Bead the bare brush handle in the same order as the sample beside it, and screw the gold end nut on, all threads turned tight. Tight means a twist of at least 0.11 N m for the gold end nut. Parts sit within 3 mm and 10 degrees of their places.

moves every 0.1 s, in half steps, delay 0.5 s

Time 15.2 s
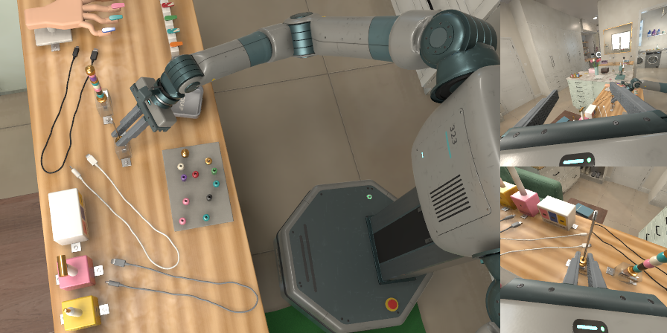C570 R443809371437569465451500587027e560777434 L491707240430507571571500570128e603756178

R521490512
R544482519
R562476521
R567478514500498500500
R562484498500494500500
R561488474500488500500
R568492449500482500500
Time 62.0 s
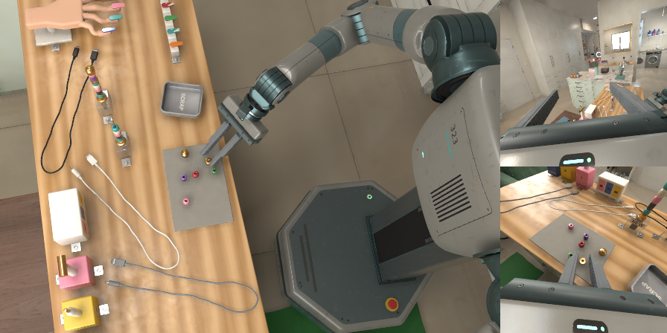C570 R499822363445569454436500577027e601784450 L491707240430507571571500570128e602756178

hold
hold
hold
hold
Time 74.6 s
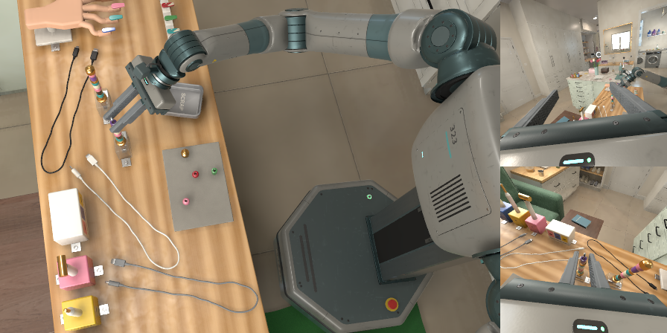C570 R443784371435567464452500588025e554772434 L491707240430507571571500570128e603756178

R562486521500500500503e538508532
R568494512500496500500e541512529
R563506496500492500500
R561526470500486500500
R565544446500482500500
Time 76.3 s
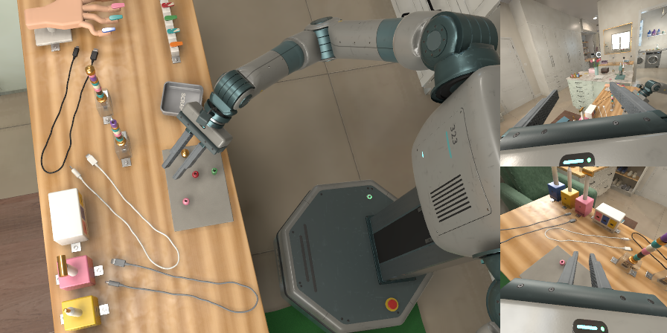C570 R480807345448566446428500570028e577786436 L491707240430507571571500570128e603756178

hold
R502498501
hold
hold
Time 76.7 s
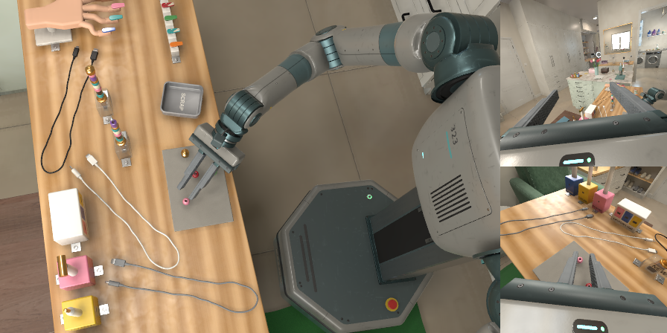C570 R488815338452566443424500565028e581790433 L491707240430507571571500570128e603756178

R497508495
R491520489
R488532485
R486538485
R491538490
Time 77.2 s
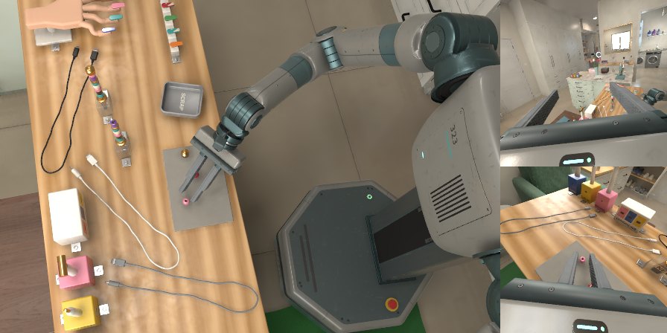C570 R488815337452567443423500564028e581789433 L491707240430507571571500570128e603756178

R496534494
hold
R502510501
hold
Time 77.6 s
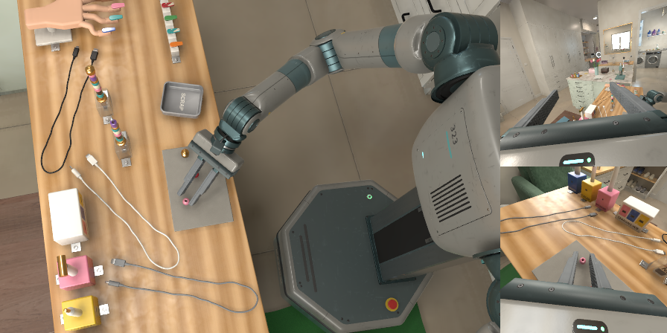C570 R486819335452567442423500564028e580791430 L491707240430507571571500570128e603756178

R503500503500500500472
hold
hold
R502498501
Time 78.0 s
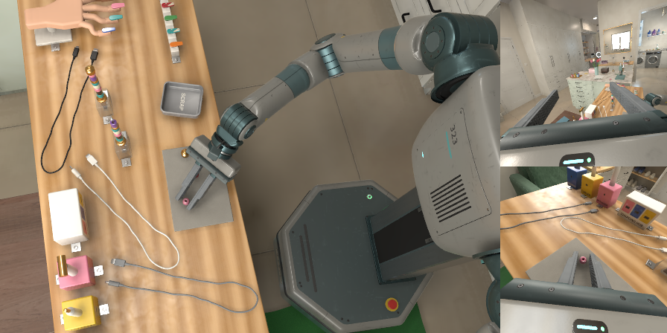C570 R485824334452566442423500564028e581792429 L491707240430507571571500570128e603756178

hold
hold
R501488503498502499500
R501472503498504499500
R499444504500506500500
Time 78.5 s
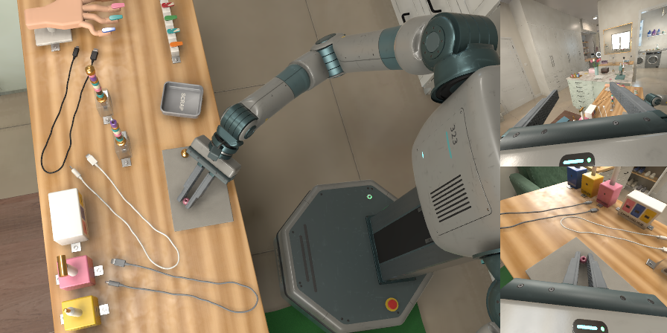C570 R486824334452567442423500564017e581792429 L491707240430507571571500570128e603756178

R496416505499510502500
R488392511499512502500
R478378520500514500500
R466374531500514500500
R454374541500516500500
R443382550500518500500
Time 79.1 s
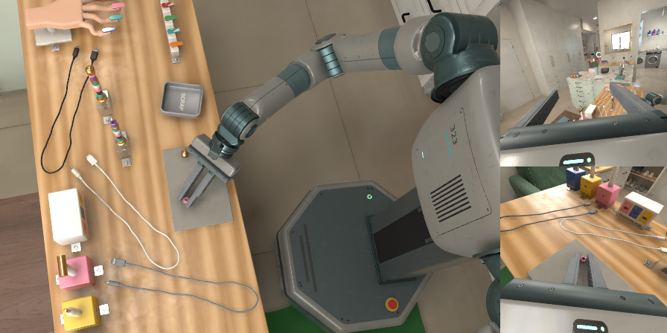C570 R485819335451566443424500565017e580791429 L491707240430507571571500570128e603756178

R434388558500518500500
R428394562500518500500
R428396564500516500500
R425400565500518500500
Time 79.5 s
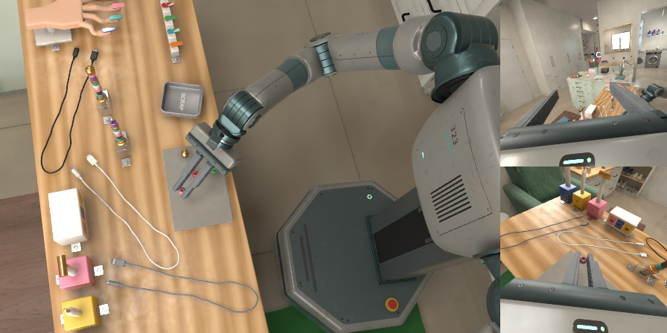C570 R482800338447566447429500571017e572788429 L491707240430507571571500570128e603756178

R422404569500518500500
R415418575499518502500
R410434579499518502500
R408458579499516502500
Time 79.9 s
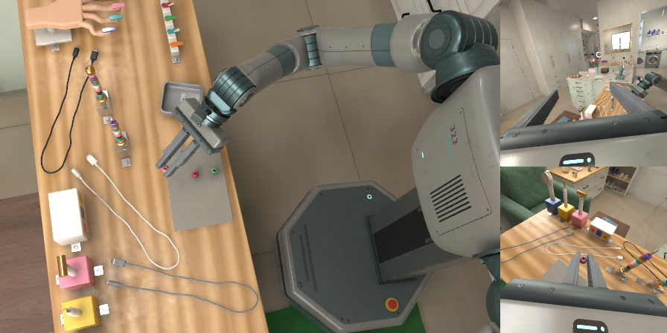C570 R471783347442566453437500577017e561780430 L491707240430507571571500570128e603756178

R414478574499514502500
R433492562499510502500
R454500543500508500500
R475500525
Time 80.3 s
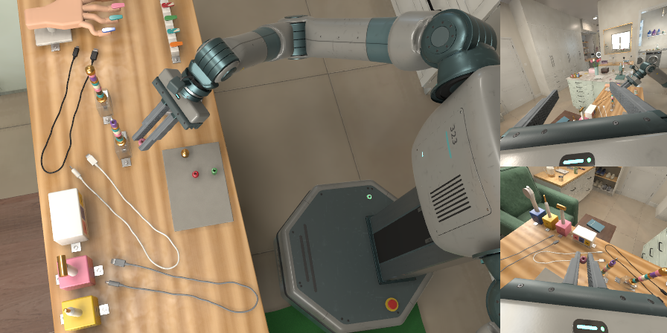C570 R458768358438566458444500583017e551772432 L491707240430507571571500570128e603756178

hold
hold
hold
hold
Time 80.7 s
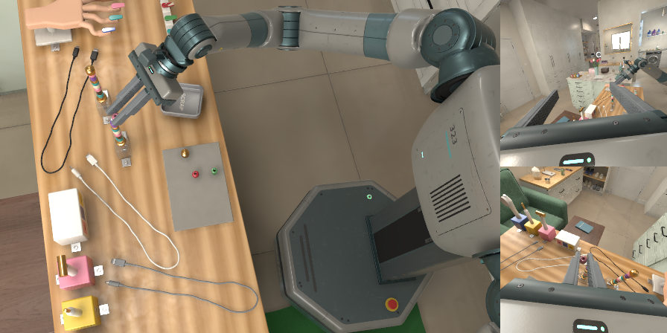C570 R444765370435566463451501587017e548767434 L491707241430507571571500570128e603756178

R503508499
R503520499
R503532499
R503536499
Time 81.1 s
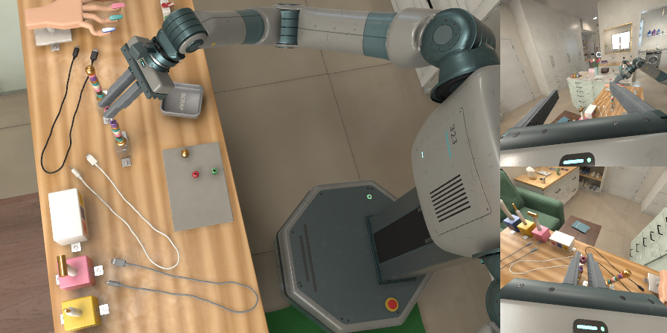C570 R442765371434566464452500588017e547767434 L491707240430507571571500570128e603756178

R502534501
R502532501
R502534501e513520492
R502536501e514520490
R502534501
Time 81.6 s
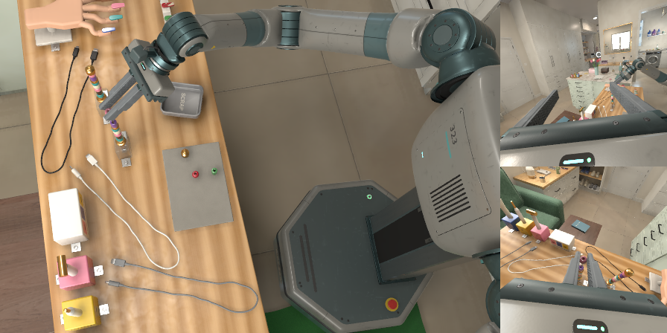C570 R442769371434566464452500588017e549768433 L491707240430507571571500570128e603756178

R501528503500500500510
R503518503
R504508501
hold
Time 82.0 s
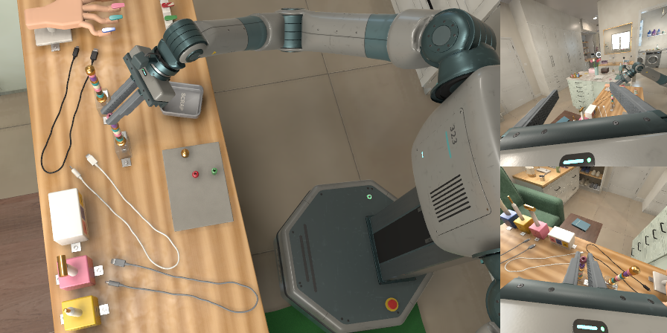C570 R442775371435566464452501588017e551771433 L491707241430507571571500570128e603756178

R502498501
hold
hold
hold
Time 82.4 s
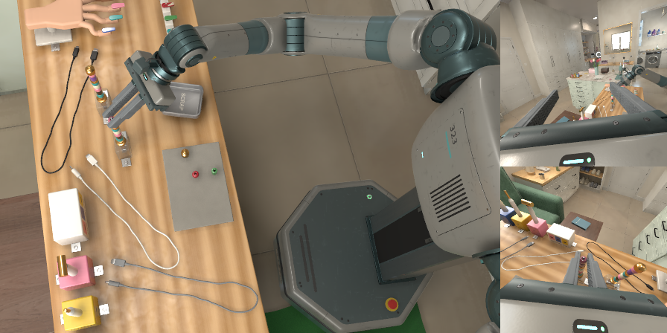C570 R442779371435566464452501588018e553773432 L491707240430507571571500570128e603756178

R513494506
R525490513
R545488524
R560490529500500500504
R557496526502496501500
R547504516505492497500
R533512507510484495500
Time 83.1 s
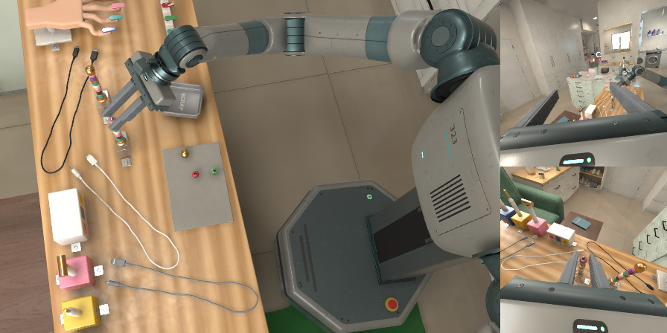C570 R444778371435566464452500588027e554773433 L491707240430507571571500570128e603756178

R527518501517476493500
R528526497522470491500
R534534494525466489500
R536542493525464487500
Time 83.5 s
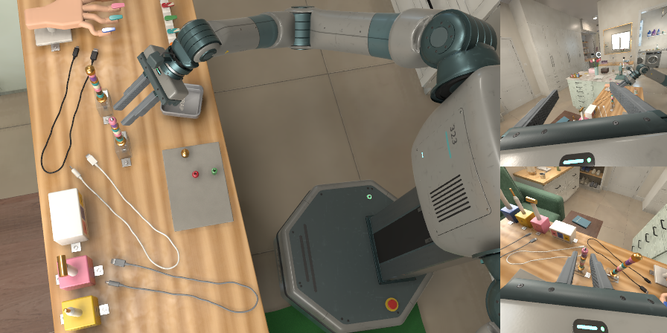C570 R452778375435566463451500587031e560773439 L491707241430507571571500570128e603756178

R538546494526462486500
R537548491528460486500
R536546493528460486500
R536546493527462488500
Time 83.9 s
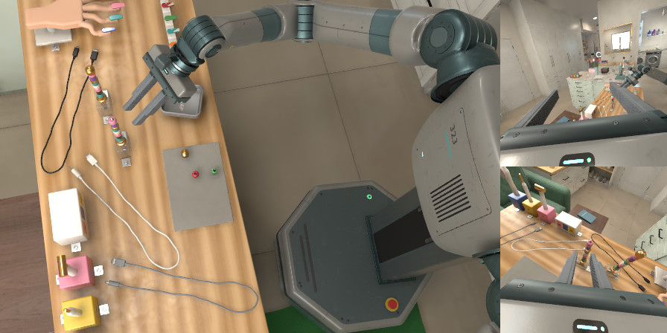C570 R457782375444573462438493579031e558770443 L491707240430507571571500570128e603756178

R535544495525462487500
R535542495525462487500
R533538496525462487500
R533536496527462488500e468488476
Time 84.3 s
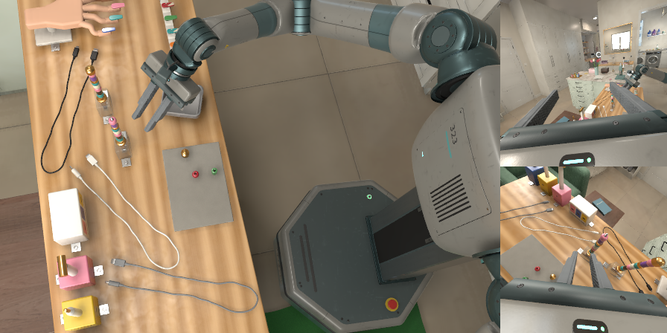C570 R461789373456582463424489565031e555765444 L491707241430507571571500570128e603756178

R533534496527464488500
R533536496525466487500
R535538497523468489500
R540542495523466489500
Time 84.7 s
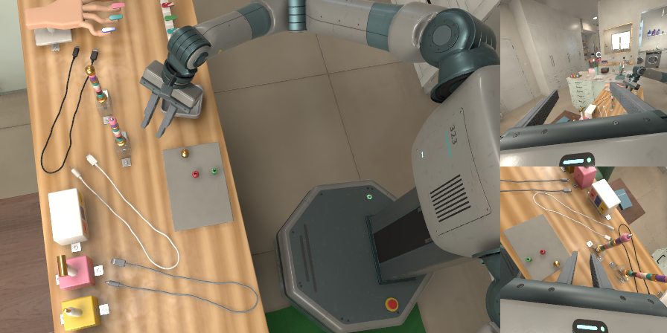C570 R467797372471590468411486542031e551763443 L491707241430507571571500570128e603756178

R544546494525464489500
R547548493527462488500
R544546494527462488500
R542540495525464487500
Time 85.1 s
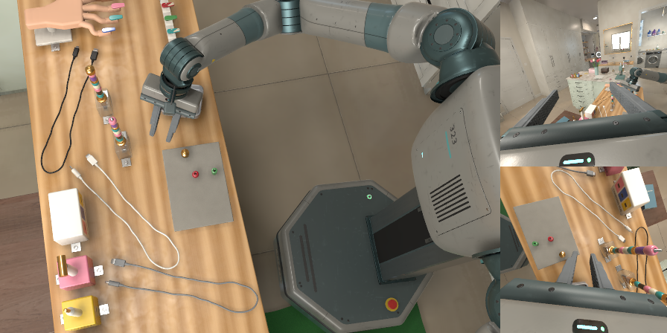C570 R472803371483596477403488522031e547761440 L491707240430507571571500570128e603756178

R537534496523468489500
R530526498518476491500
R522516499513484494500
R513508500508490496500
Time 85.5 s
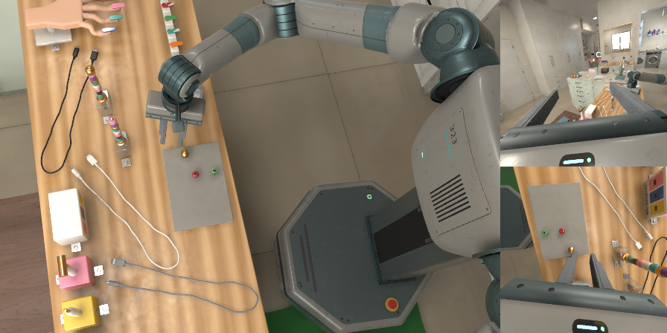C570 R479811370493599488400493501031e544761436 L491707241430507571571500570128e603756178

hold
R504500499500498500500
hold
R502498501
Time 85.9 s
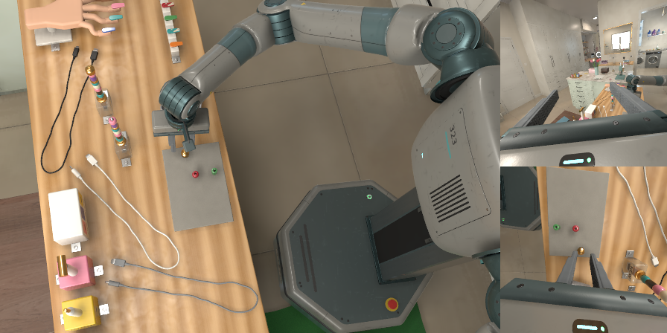C570 R484815369499600498401498486031e541761433 L491707240430507571571500570128e603756178

hold
R501506503
R501518503
R501532503
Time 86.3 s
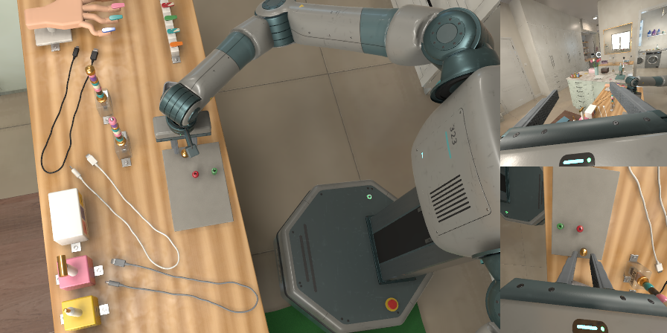C570 R485816369500600500402500483031e541761432 L491707240430507571571500570128e603756178

R502542501
R502544501
R502538501
R501528503e508516490
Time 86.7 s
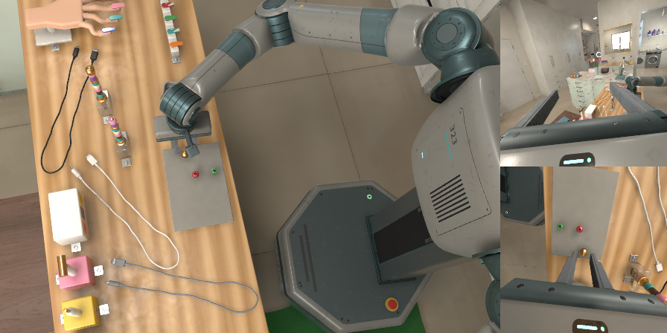C570 R485817369500600500402500483031e541761432 L491707240430507571571500570128e603756178

hold
hold
hold
R502498501500500500469
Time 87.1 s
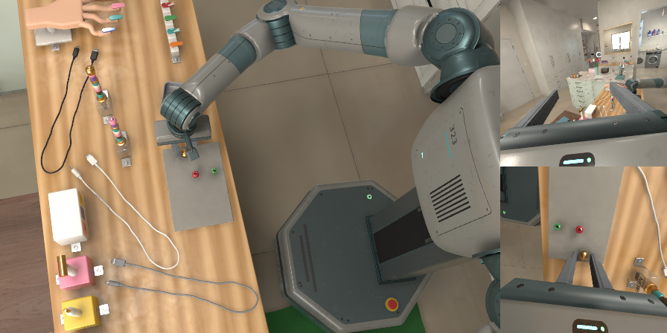C570 R485824369500600500401500483031e543763431 L491707240430507571571500570128e603756178

hold
hold
hold
hold
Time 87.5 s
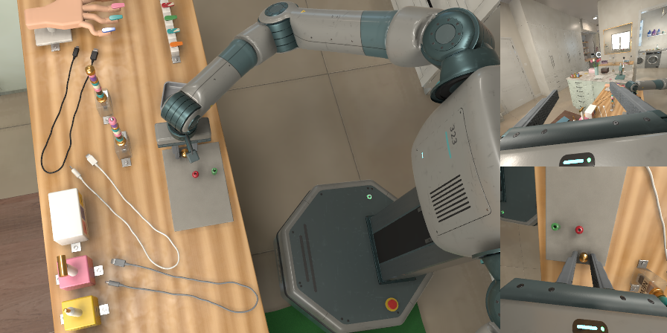C570 R485826369500600500402500483031e544765431 L491707240430507571571500570128e603756178

hold
R501490503499496502500
R501480503499490502500
R501458503500480500500
R499440502500470500500
R497420501500462500500
R496408501500456500500
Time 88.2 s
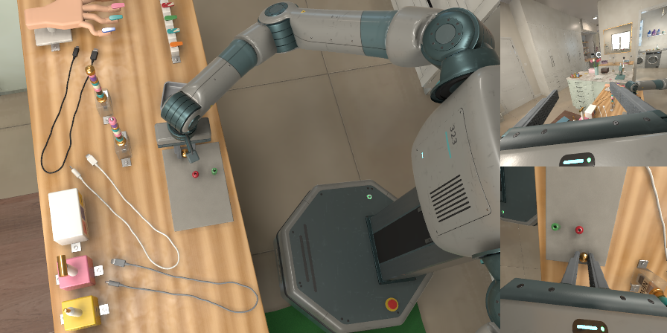C570 R485826369500600500402500482021e544765431 L491707240430507571571500570128e603756178

R491404501500456500500e460434512
R487406502501458498500e458426511
R484420503501464498500e460424512
R484434503501466498500e465430509
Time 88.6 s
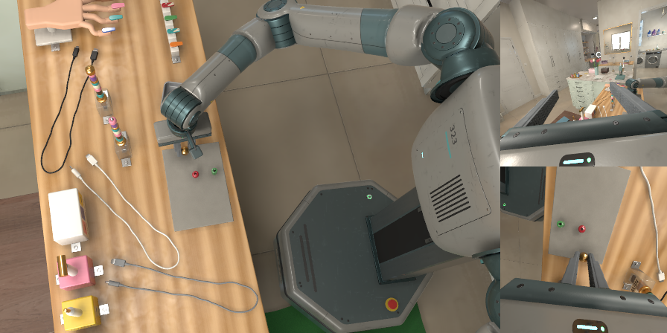C570 R484816369499600500406499466021e541760433 L491707240430507571571500570128e603756178

R484440503500464500500e470438507
R480438504500460500500
R473432504498454499500
R467426504500452500500e468430495
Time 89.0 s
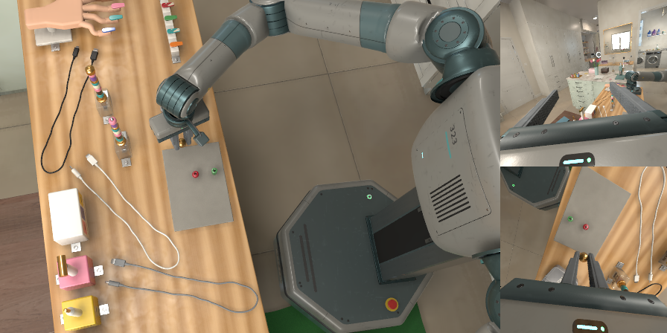C570 R482802369500600500416500446021e535750435 L491707240430507571571500570128e603756178

R461420502500452500500e467426493
R459416503500452500500
R459416503500452500500
R458416505500450500500e473426487
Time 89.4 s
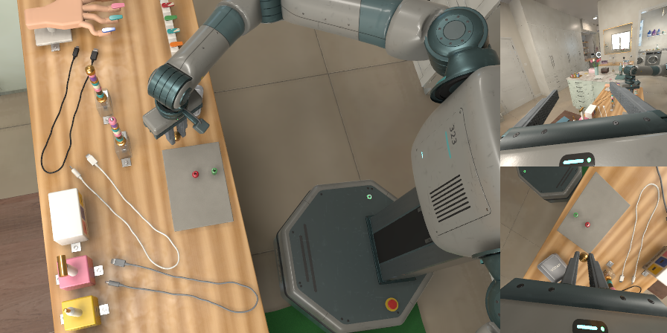C570 R479794370500600500428500430021e531740436 L491707240430507571571500570128e603756178

R458424505499450502500e474426485
R458432505499452502500
R463446504499456502500
R467458504499460502500
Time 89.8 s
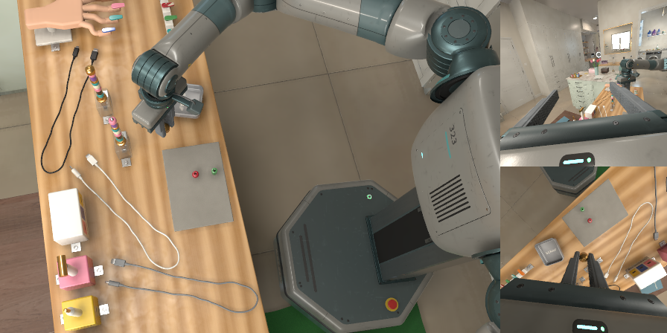C570 R472781370500600500449500414021e526729435 L491707240430507571571500570128e603756178

R467468504502466501500
R463472504502470501500
R448474504500468500500
R433474505499464502500
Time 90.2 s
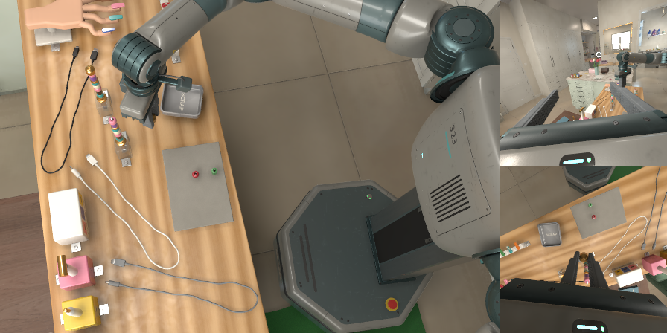C570 R465769371500600500477500403021e522718433 L491707240430507571571500570128e603756178

R424482506499460502500
R426492507501460503500
R441498505501468503500
R458502505501478503500
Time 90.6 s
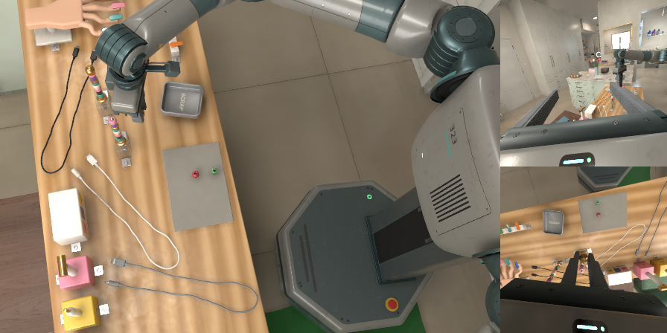C570 R459765371500600500493500400021e520714429 L491707241430507571571500570128e603756178

R478500503
R490500503499494502500
R499498502
hold
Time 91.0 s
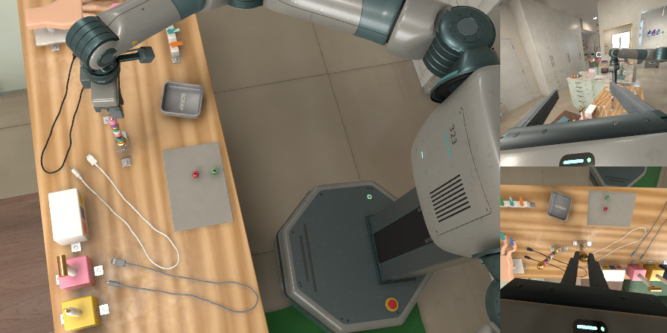C570 R446764372500600500516500401021e516710421 L491707240430507571571500570128e603756178

hold
R502508501
R502520501
R502538501
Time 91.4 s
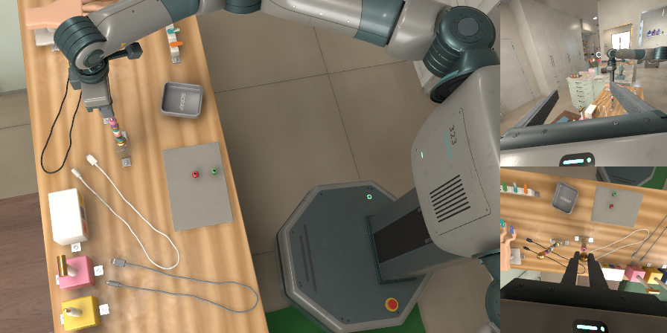C570 R444764372499600500520500402021e515710419 L491707240430507571571500570128e603756178

R503550499
R502546501500500500500
R502538501
R502526501
R504522501
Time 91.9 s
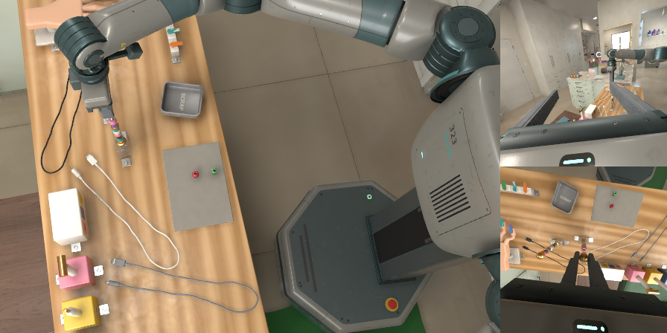C570 R444766372499600500520500402021e515711419 L491707240430507571571500570128e603756178

R504518501
R503516503
R501510503
hold
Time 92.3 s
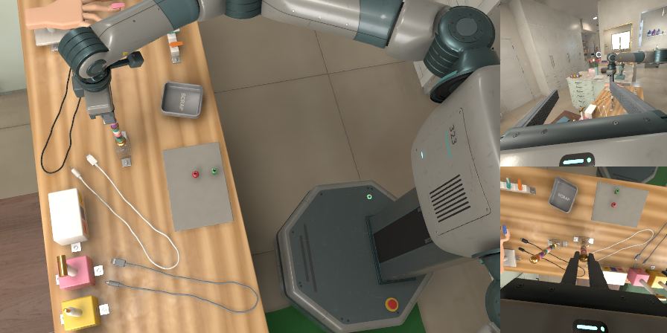C570 R444773372500600500520500402021e516715419 L491707240430507571571500570128e603756178

R502502501
hold
hold
R502502501500546500500
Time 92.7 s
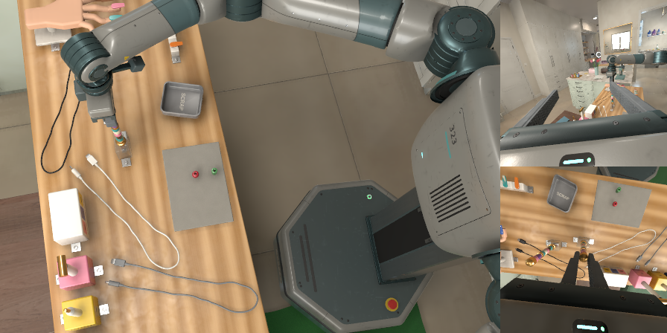C570 R444777372500600500520500402021e516716419 L491707240430507571571500570128e603756178

R503502503500592500500
R504502501498632499500
R503502503498646499500
R504502501498650499500e499520489
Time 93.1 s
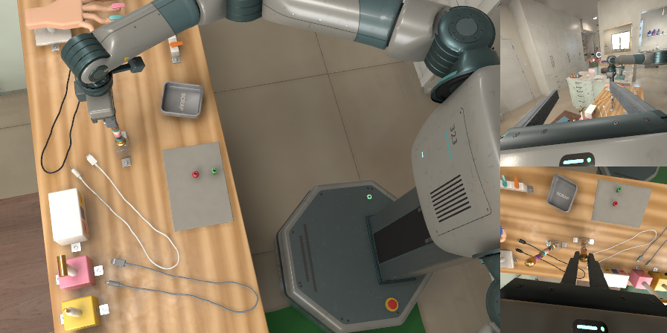C570 R444777372500600500519500402021e516716419 L491707240430507571571500570128e603756178

R502502501498652499500
R502502501500652500500
R502502501500652500500
R504502501500652500500
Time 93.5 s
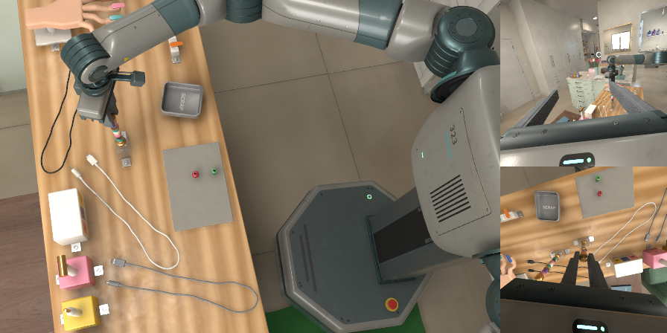C570 R444777372500600500463500407021e516717418 L491707240430507571571500570128e603756178

R503502503498652499500
R503502503497652501500e499522489
R503502503498652499500
R502502501500652500500
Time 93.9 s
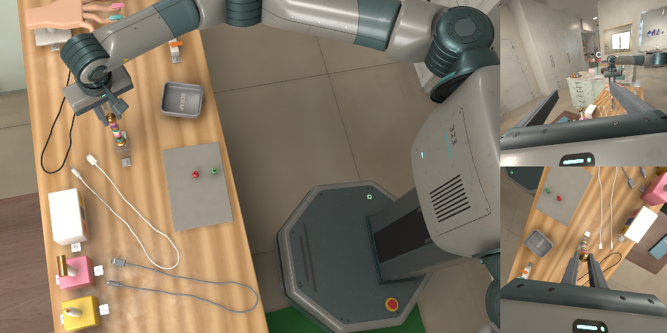C570 R444777372500600500407500464021e516719417 L491707240430507571571500570128e603756178

R502502501500652500500
R502502501500652500500
R504502501500652500500
R504502501500652500500e502526482
